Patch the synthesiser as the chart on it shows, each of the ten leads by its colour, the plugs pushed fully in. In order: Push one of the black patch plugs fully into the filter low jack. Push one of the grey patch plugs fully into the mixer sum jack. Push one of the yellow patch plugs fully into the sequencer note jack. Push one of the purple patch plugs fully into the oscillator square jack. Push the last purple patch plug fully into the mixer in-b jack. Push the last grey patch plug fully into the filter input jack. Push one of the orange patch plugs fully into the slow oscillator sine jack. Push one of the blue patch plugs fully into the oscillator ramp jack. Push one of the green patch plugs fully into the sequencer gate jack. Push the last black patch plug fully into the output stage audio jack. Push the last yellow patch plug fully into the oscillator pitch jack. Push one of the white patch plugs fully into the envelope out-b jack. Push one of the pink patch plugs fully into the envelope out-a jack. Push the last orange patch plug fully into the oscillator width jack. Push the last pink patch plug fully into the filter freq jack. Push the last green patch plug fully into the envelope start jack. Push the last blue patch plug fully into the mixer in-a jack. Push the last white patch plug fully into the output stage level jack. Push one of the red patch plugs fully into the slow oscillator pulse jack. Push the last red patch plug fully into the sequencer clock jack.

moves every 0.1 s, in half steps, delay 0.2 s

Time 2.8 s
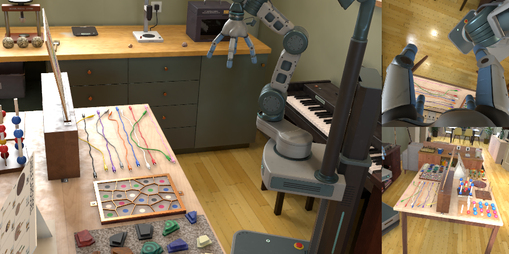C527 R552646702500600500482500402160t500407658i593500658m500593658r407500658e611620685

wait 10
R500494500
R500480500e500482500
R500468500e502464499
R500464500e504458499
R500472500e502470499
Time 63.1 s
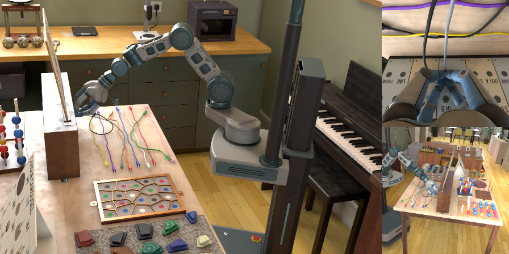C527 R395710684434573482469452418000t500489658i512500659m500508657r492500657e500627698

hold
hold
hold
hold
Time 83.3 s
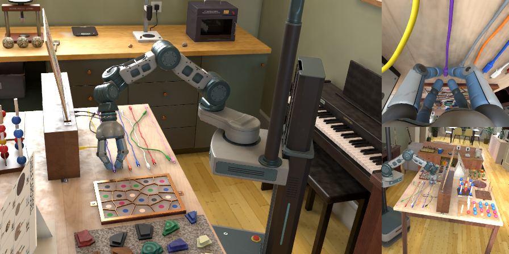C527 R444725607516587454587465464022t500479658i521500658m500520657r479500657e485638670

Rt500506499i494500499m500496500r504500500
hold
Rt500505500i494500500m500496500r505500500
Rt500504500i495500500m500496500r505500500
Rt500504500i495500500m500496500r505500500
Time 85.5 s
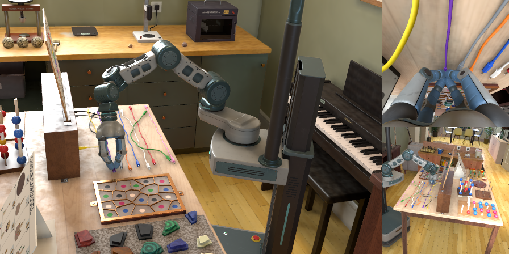C527 R444724607516587454587465464002t500488659i512500659m500510657r491500658e485638670

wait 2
R500496500
R500488500
R499478503
R498464513500504500500
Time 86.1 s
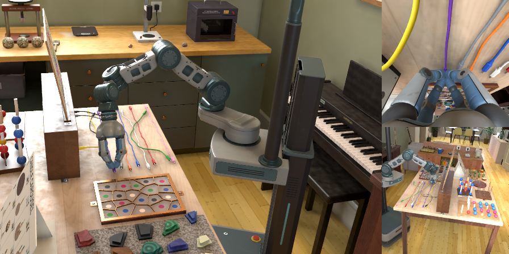C527 R444724607516587454587465464002t500488659i512500659m500510657r491500658e485638670

R495452527500512500500
R492452545500524500500
R494458555500534500500
R496454550500538500500
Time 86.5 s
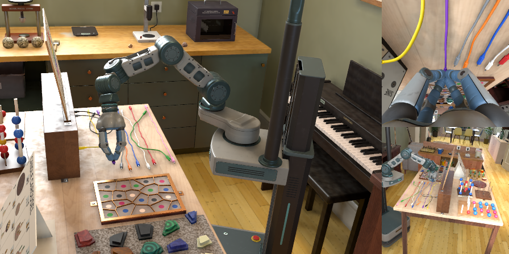C527 R443715611512587453584466459002t500488659i512500659m500510657r491500658e488634673

R501446540502538499500t500516491i477500486m500482489r519500488
R500444532502540499500t500518489i474500483m500478486r523500485
R502446529500540500500t500520488i470500481m500475484r526500483
R501452527500538500500t500523486i467500478m500472481r529500480
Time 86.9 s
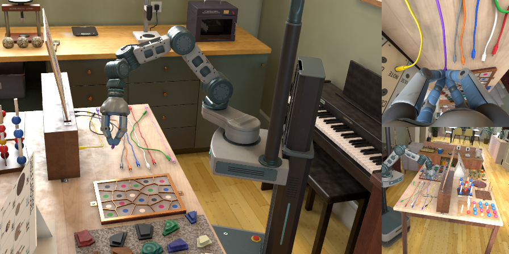C527 R442705620499587451570466437002t500488659i512500659m500510657r491500658e499626681

R497460529499538498500t500525485i465500475m500470478r531500477
R496470531499540498500t500527482i462500471m500467474r534500473
R497476533502540499500m500467475
R496482531502538499500
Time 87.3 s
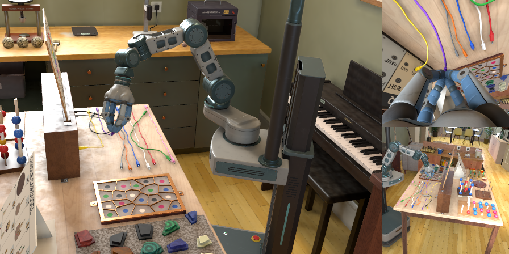C527 R441696627485587453548465420002t500488659i511500659m500509657r492500658e510619686

R494486532500538500500r533500474
R492490532500540500500t500525484i465500474m500470478r531500477
R493492534503540501500t500521487i469500479m500475483r526500482
R488496534503540501500t500519489i472500483m500478486r523500485
